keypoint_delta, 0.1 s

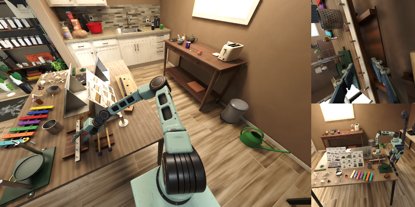R -495 646 308, -74 60 -30, 54 80 27, 50. Base. Camera 1493, 0 71 70, 100 0 0

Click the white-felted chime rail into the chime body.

R513488505500501502502500499 B500500500
